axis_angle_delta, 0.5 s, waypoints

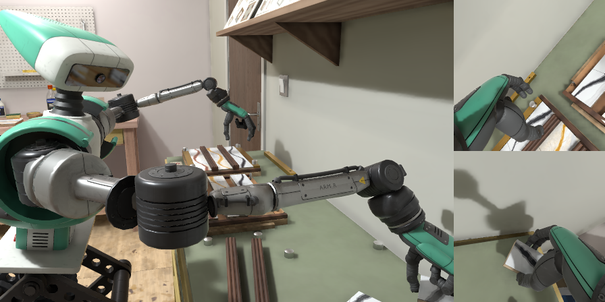R 694 -444 76, 8 7 -99, 72 -69 1, 50, tips 15 14 124, 24 80 125, 6 80 125, -10 40 60, -21 39 54. L 564 400 172, -1 1 -100, -95 32 1, 64, tips 15 -8 124, 24 -87 125, 6 -87 125, -10 -40 66, -21 -39 60. Base. Camera 242 -888 463, 20 95 -25, 98 -21 -2

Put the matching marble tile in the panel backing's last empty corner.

right position: -5.2 8.9 0.0; rotation: 0.02 0.02 -1.00 22.5; gripper: 3.6; thumb: 0.0 0.8 -0.1; index: -0.1 -0.4 -0.1; middle: 0.0 -0.4 -0.1; ring: 0.0 0.3 -0.3; little: 0.0 0.2 -0.3
left position: 0.0 0.0 0.0; gripper: 6.5; thumb: 0.0 0.0 0.0; index: 0.0 0.1 0.0; middle: 0.0 0.0 0.0; ring: 0.0 0.0 0.0; little: 0.0 0.0 0.0
base: 0.0 0.0 0.0
